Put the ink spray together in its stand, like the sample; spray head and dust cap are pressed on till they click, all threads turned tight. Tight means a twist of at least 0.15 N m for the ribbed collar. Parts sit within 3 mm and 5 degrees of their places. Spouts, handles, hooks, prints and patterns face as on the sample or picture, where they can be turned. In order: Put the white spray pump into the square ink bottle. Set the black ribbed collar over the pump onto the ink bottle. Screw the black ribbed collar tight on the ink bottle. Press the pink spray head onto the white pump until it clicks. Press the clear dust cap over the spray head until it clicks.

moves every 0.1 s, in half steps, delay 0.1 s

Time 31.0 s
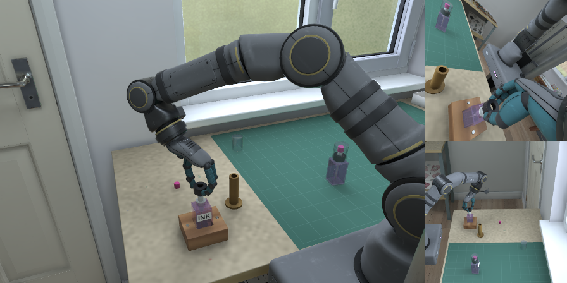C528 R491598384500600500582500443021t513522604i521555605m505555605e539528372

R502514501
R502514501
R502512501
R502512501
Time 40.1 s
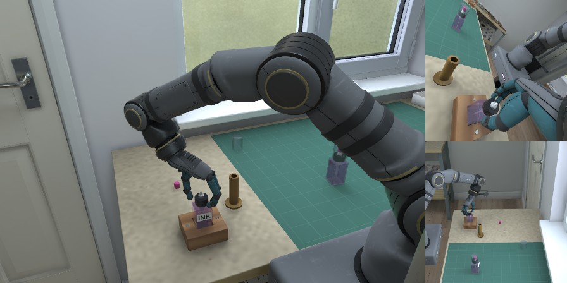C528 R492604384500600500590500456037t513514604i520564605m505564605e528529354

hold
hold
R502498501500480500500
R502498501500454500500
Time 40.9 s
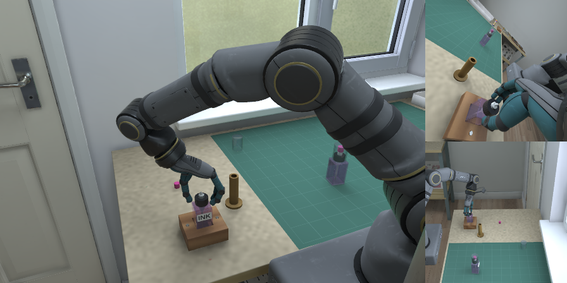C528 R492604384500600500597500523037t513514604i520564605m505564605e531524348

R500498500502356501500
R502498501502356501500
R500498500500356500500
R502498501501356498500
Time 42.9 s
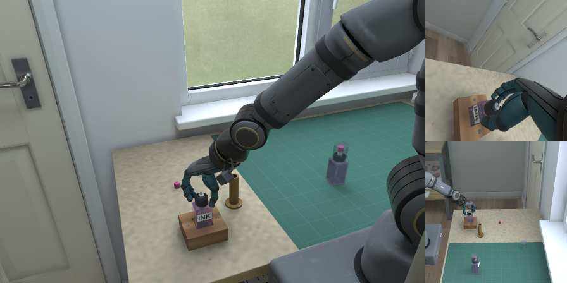C528 R492604384501600500412501548037t513514604i520564605m505564605e568506344

R499498502499466502500
R500498500499464502500
R499496502500462503500
R499496502500462503500
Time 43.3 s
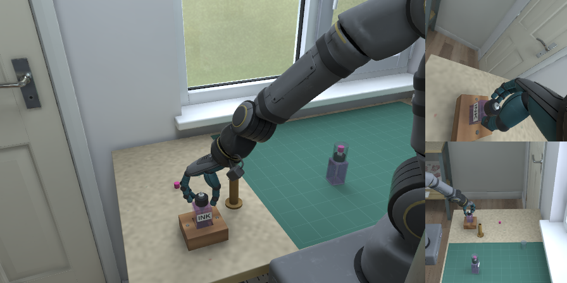C528 R492604384501600500405501532037t513514604i520564605m505564605e567506345

R499498502500462503500
R499498502500462500500
R502500501500444500500
R500498500500412500500
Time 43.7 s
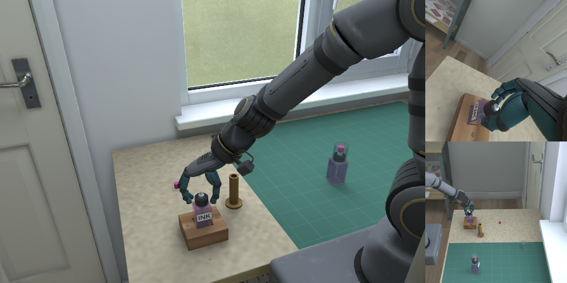C528 R492604384500600500400500509037t513514604i520564605m505564605e565507347

R502500501500382500500
R500500503500364500500e432534562
R503500502500356500500
R503500502498354499500
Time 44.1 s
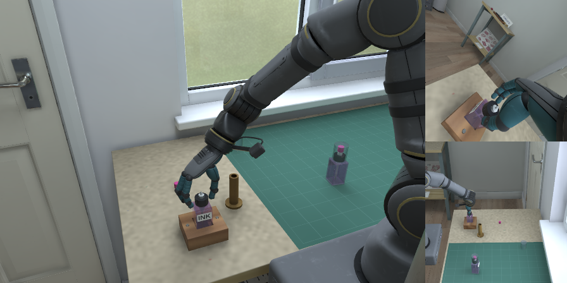C528 R491604384500600501419500441037t513514604i520564605m505564605e556511357

R504500501498356499500
R504500501498356499500
R503500502498356499500
R502498501498356499500e433554520
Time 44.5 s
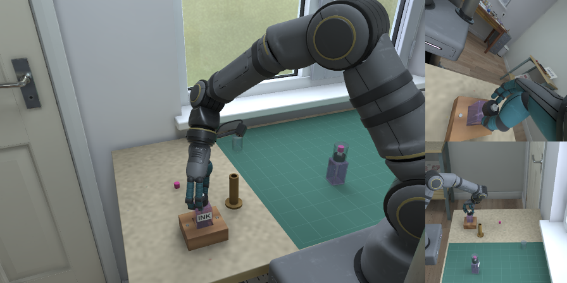C528 R492604384500600500490500400037t513514604i520564605m505564605e544521365

R502498501498356499500
R500498500500356500500
R500498500500370500500t500505500i500496500m500496500
R502498501500394500500
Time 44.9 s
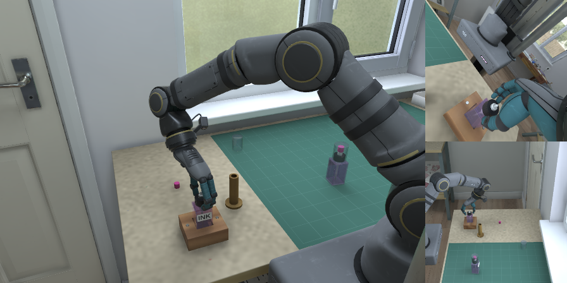C528 R492604384500600500572500430034t513516604i520562605m505562605e535527366

R502498501501428498500t500505500i500495500m500496500e494508501
R502498501501460498500t500504500i500496500m500496500
R502498501500484500500t500504500i500496500m500496500
Rt500504500i500496500m500496500
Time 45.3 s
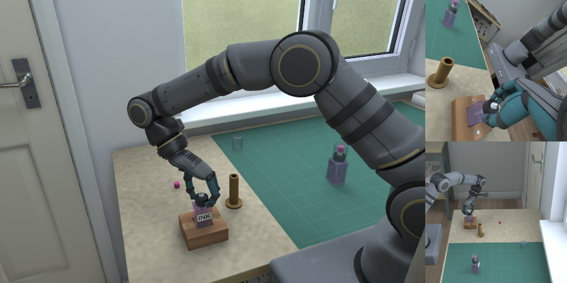C528 R492604384500600500586500450026t513520604i520558605m505558605e534528366

Rt500499500i500501500m500496500
Rt500501500i499500500m500501500
Rt501510498i499496499m500497499
Rt501518495i499491498m500494498
Rt501511497i500494499m500496499
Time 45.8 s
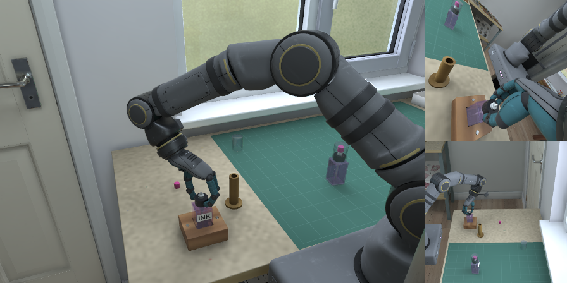C528 R492604384500600500586500450022t513522604i520557605m505556605e534528366

Rt501512497i499493498m500495498
R502500501t501514496i499492498m500493497
Rt501516495i499491497e507504515
Rt501517495i499490498m500492497e513506527
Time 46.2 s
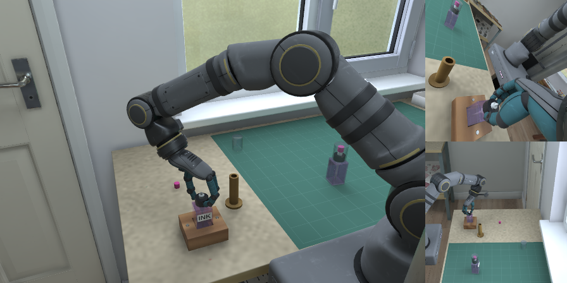C528 R492604384500600500586500450021t513522604i520557605m505556604e535528366

Re517510537
Rt502518495e519512541
Rm500492497e519514541
R502500501500514500500t502519494i498490497
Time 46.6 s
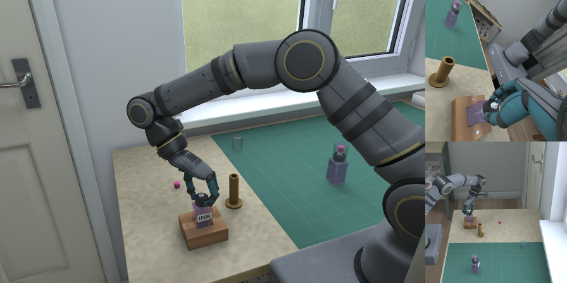C528 R492604384500600500586500450021t513522604i521557605m505556604e538530373

R502500501500534500500m499491497e517508527
R502500501500568500500t502521493i498489497
R502500501500602500500
R502500501500626500500t503523492i498488496m500490496
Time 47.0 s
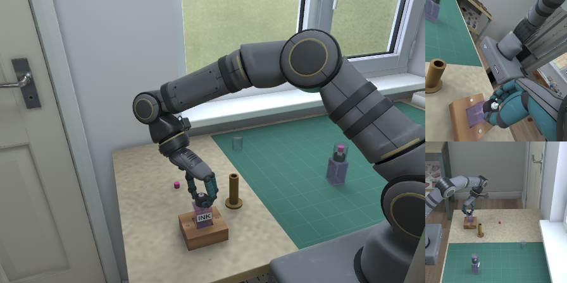C528 R492604384500600500566500425021t512523604i520556605m504555605e541531377

R502500501500640500500
R502500501499644502500
R502500501499646502500
R502500501499646502500
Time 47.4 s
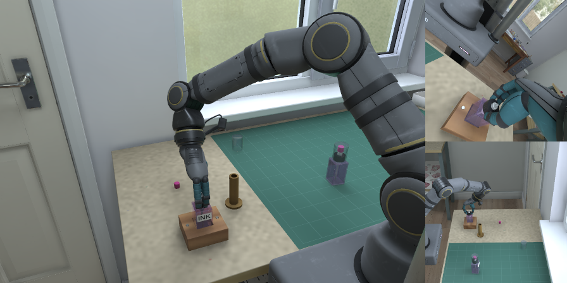C528 R492604384500600500481500402021t513522604i520556605m505555604e552523376

R502500501499646502500
R502500501500644500500
R502500501500644500500
R502500501500644500500
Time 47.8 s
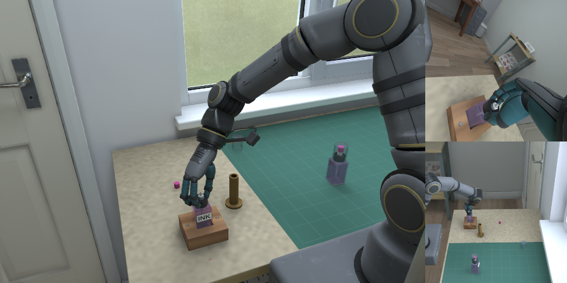C528 R491604384500600500415500448021t513522604i520556605m505555604e563512365

R503502502499644502500
R503502502499622502500
R503500502500588500500
R502500501502558501500
